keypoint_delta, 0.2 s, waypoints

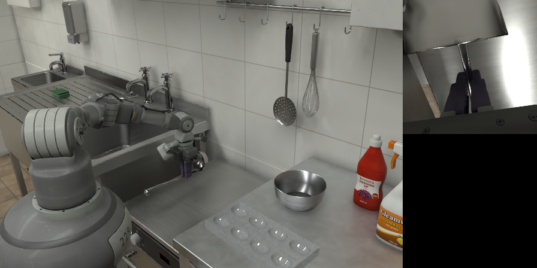R -100 798 1372, -1 100 0, 68 0 -73, 11. Camera 1586, -2 42 91, 100 5 0

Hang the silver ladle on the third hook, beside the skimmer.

R528435479483498465474498485
